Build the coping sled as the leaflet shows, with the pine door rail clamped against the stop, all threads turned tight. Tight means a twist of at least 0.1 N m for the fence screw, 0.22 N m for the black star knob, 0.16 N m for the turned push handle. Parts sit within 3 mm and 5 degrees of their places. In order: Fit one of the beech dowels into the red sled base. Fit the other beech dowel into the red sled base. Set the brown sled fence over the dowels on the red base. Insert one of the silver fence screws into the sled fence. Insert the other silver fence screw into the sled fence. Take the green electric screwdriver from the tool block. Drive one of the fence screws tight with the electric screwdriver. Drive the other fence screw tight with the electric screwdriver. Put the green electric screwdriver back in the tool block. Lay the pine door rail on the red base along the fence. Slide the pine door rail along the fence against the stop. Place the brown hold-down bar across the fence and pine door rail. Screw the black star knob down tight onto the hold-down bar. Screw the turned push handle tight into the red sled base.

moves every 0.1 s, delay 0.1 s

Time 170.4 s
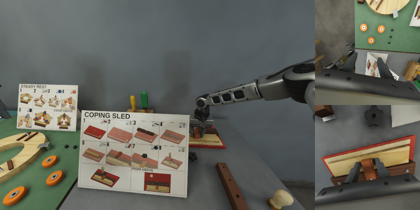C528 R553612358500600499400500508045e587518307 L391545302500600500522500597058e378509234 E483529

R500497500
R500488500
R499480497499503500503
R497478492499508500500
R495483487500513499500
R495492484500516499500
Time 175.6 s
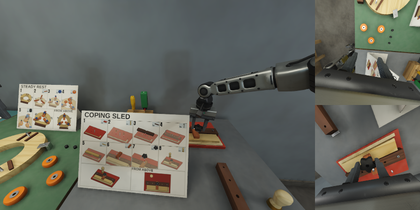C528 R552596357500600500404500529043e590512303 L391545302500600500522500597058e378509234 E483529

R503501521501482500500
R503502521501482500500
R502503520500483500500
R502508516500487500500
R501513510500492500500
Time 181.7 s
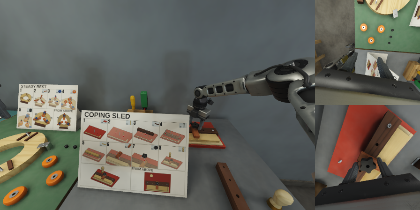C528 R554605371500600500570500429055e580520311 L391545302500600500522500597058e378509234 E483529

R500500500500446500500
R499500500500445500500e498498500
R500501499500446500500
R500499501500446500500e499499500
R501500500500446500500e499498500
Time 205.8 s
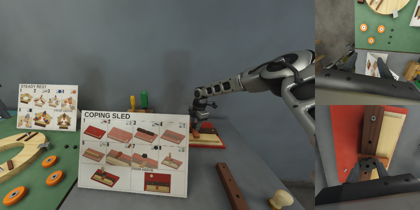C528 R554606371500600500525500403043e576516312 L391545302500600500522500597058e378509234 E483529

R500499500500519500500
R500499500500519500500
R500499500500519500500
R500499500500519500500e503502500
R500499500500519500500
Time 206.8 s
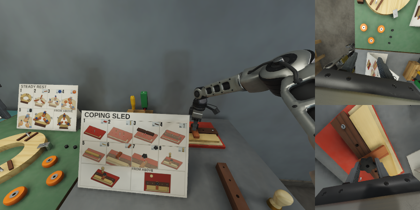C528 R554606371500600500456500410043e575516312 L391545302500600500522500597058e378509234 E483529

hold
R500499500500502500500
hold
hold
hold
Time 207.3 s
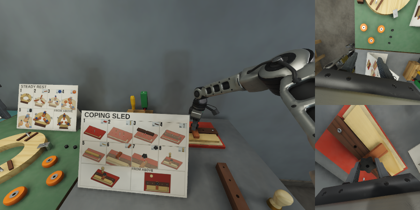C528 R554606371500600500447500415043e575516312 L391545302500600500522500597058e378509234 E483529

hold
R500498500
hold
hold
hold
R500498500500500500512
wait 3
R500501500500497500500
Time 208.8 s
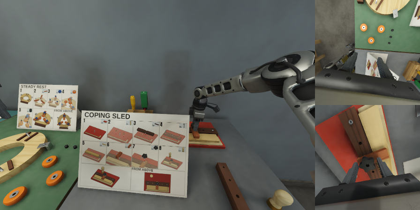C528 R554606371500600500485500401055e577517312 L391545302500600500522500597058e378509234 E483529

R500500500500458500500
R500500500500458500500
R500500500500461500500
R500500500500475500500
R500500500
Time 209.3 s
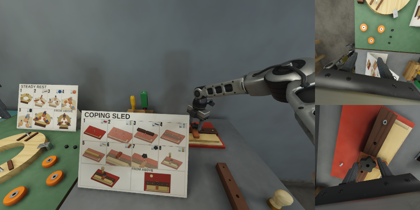C528 R554606371500600500558500418055e580520311 L391545302500600500522500597058e378509234 E483529

hold
hold
hold
hold
R500501500e496497501
hold
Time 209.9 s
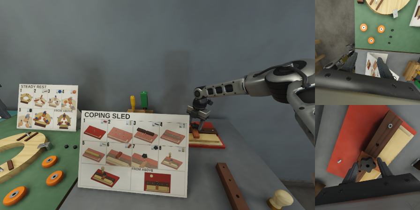C528 R554606371500600500564500423055e580520311 L391545302500600500522500597058e378509234 E483529

hold
hold
R500500500500508500460
R500500500500515500460
R500500500500518500460
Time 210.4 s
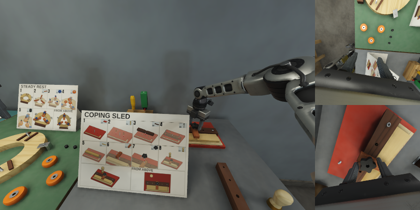C528 R554606371500600500558500419043e579519312 L391545302500600500522500597058e378509234 E483529

R500500501500518500490
R500500500500496500490
R499500500500488500490
hold
hold
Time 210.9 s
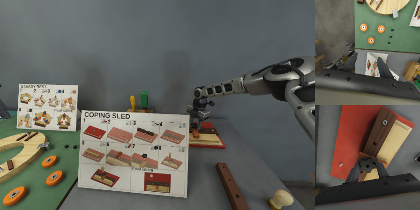C528 R554606371500600500553500415043e579519312 L391545302500600500522500597058e378509234 E483529

hold
R500500500500503500500
R500500500500508500500
R500500500500512500500
R500500500500513500500
R500500500500513500500
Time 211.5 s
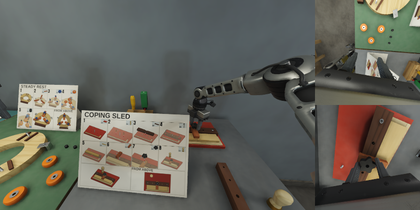C528 R554606371500600500544500410043e578519312 L391545302500600500522500597058e378509234 E483529

R500500500500512500500
R500500501500508500500
hold
hold
R499500501500506500500
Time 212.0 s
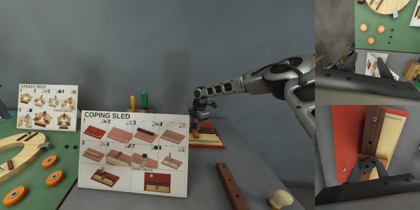C528 R554606371500600500532500405042e578518312 L391545302500600500522500597058e378509234 E483529

R499500501500511500500
R499500501500509500500
hold
hold
R500500501500501500517
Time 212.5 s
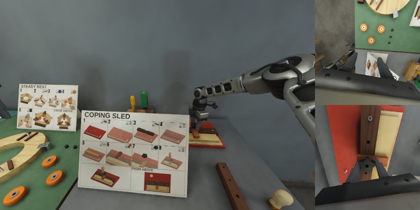C528 R554606371500600500523500403042e577518312 L391545302500600500522500597058e378509234 E483529

hold
R500500501500501500500
hold
R500498500
R500490499
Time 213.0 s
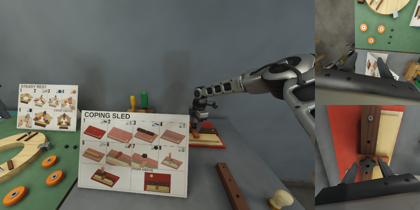C528 R554606371500600500522500402059e577518312 L391545302500600500522500597058e378509234 E483529

R501479498500499500500
R504470493500495500500
R508467485500489500500
R514478473500481500500
R519492463500474500500
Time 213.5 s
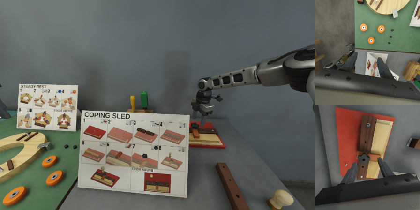C528 R556593366500600500533500406059e582511307 L391545302500600500522500597058e378509234 E483529

R522499460500471500500
R522499460499470500500
R521500459499470499500
R520500459499470499500
R520500461499472500500
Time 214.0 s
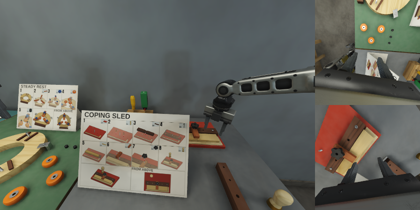C528 R567592345500600501577500436059e603511290 L391545302500600500522500597058e378509234 E483529

R520500464499474500500
R515501472500480500500
R509501483500487500500
R507500489499492499500e509521488
R506500490499493499500e506514490
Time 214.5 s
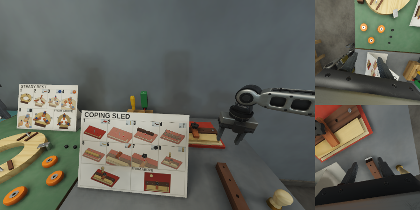C528 R574592330499600501595501468059e618527274 L391545302500600500522500597058e378509234 E483529

R504500490499493499500e504501491
R505500490499492499500e500483493
R506500490500493500500e499474490
R505500490500493500500e499476489
R508500484500489500500
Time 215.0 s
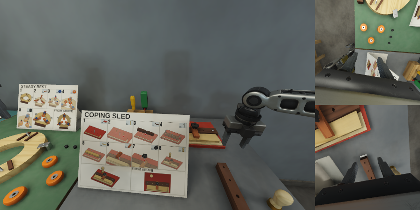C528 R577592325500600501598500482059e619524269 L391545302500600500522500597058e378509234 E483529

R515500472500480500500
R519499463500473500500
R521499459500471500500
R521499459499471500500
R521499459499470500500
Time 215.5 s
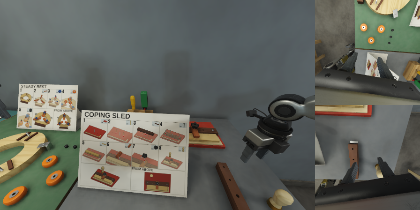C528 R585592308500600501597500524059e616506253 L391545302500600500522500597058e378509234 E483529

R520501459499470500500
R521503459500470500500
R518509466500474500500
R511518479499484499500
R505520490499492499500
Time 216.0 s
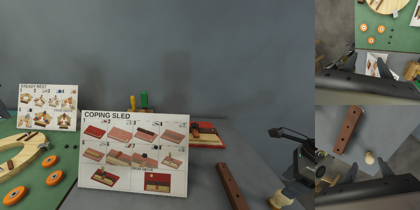C528 R595594288499600501574500568059e611499231 L391545302500600500522500597058e378509234 E483529

R502512497
hold
hold
hold
R503508501
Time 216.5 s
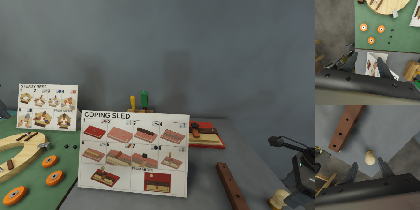C528 R596599287500600500571500571059e612499232 L391545302500600500522500597058e378509234 E483529

R504516501
R503522501
R501524500
R500523500
R500520500
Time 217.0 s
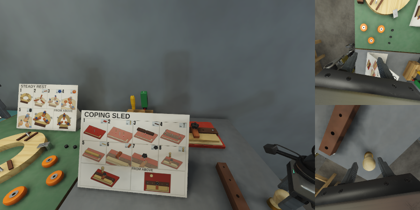C528 R597608287500600500571500571059e614502237 L391545302500600500522500597058e378509234 E483529

R500512500
hold
hold
R500499500500500500460
R500500500500500500460
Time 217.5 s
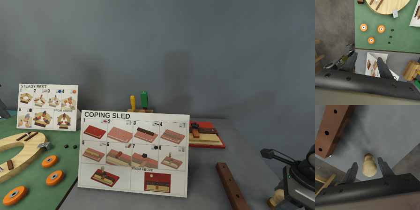C528 R597613287500600500571500571059e616505241 L391545302500600500522500597058e378509234 E483529

R500500500500500500460
R500500500500500500490
R500500500500500500490
R500500500500500500490
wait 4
R500500500500500500516
hold
hold
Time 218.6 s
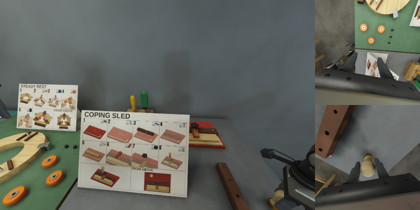C528 R597613287500600500571500571052e616505241 L391545302500600500522500597058e378509234 E483529

hold
R501500500
R503500501
R504499501
hold
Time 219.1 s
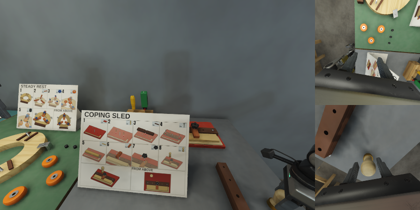C528 R598612287500600500571500571052e616505241 L391545302500600500522500597058e378509234 E483529

hold
hold
R500500500499500501460
R500500500499500501460
R499501500500500500460
R500501500501500499490
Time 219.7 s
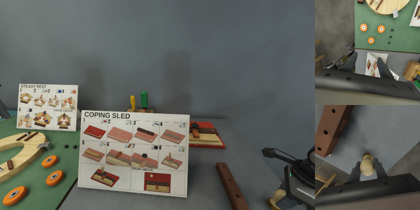C528 R598612287499600499571501571036e616505241 L391545302500600500522500597058e378509234 E483529

R500501500500500500490
R500501500500500500490
R500501500500500500500
hold
hold
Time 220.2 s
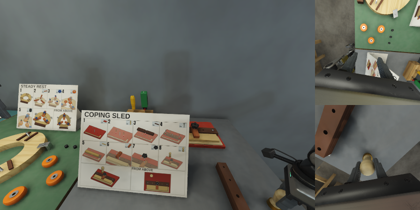C528 R598612287500600500571500571036e616505241 L391545302500600500522500597058e378509234 E483529

hold
hold
R499491502500498500500
R499481505500495500500
R498471509500490500500
R498466512500487500500
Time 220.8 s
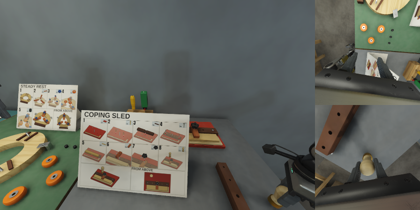C528 R598607289500600500567500574036e615503239 L391545302500600500522500597058e378509234 E483529

R498470512500488500500
R498477510500490501500
R499487506
R500496501500498500500
R500500500
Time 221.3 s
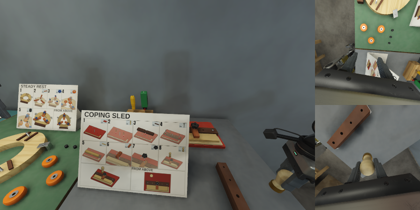C528 R597595293499600500554500584036e613501234 L391545302500600500522500597058e378509234 E483529

hold
B500500501
B500500509
B500500524
L499500499 B500500541
R499500501 B500500555
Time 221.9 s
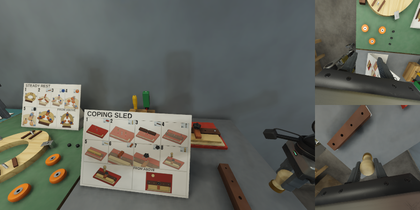C528 R597595293500600500553500585036e613501234 L391545302500600500522500597058e378509234 E483529

L499500499 B500500564
B500500567
B500500564
B500500557
B500500545
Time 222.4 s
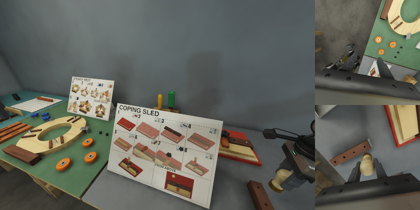C528 R597595293500600500553500585036e613501235 L391545302500600500522500597058e378509234 E483529

B500500530
hold
R501500499 L501500501
hold
hold
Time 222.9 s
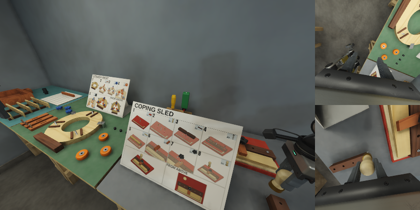C528 R597595293500600500553500585036e613501235 L391545302500600500522500597058e378509234 E483529

hold
R499496512500492500500
R498493526500484500500
R498491539500477500500
R497489547500472500500
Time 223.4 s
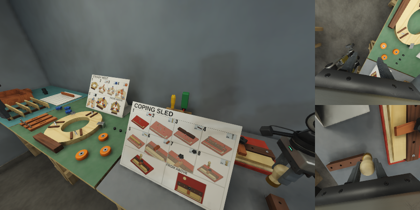C528 R597593299500600500543500590036e615503238 L391545302500600500522500597058e378509234 E483529

R497487550500470500500
R497487550501470500500
R497488551501470499500
R497489552501470499500
R498493553501471499500
